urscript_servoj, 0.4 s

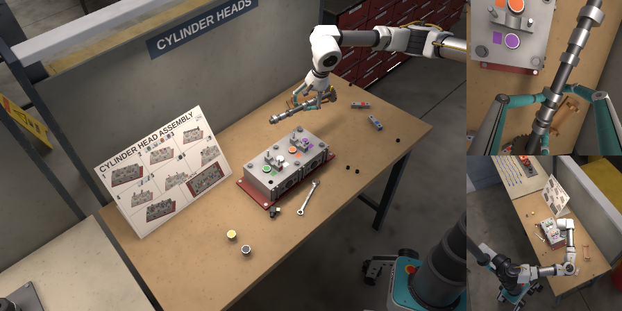R joints 66 45 -57 88 -122 99 -100, 623 -274 996, 20 -15 -97, 65 -72 24, 57, tips 0 2 196, 27 19 202, -59 36 199. Torso joints 440. Base. Camera 398 783 1952, 32 -58 -75, -92 -38 -10
servoj([1.1508, 0.7890, -0.9994, 1.5314, -2.1311, 1.7231, -1.7436])
rq_move(172)
set_thumb([0.000, 0.002, 0.196])
set_index([0.027, 0.019, 0.202])
set_middle([-0.059, 0.036, 0.199])
set_torso([0.440])
set_base([0.000, 0.000, 0.0000])

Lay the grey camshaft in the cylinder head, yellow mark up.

servoj([1.2006, 0.6126, -1.0200, 1.5171, -2.1132, 1.7911, -1.7153])
rq_move(194)
set_thumb([0.000, 0.021, 0.187])
set_index([0.013, 0.007, 0.199])
set_middle([-0.048, 0.026, 0.199])
set_torso([0.441])
set_base([0.000, 0.000, 0.0002])
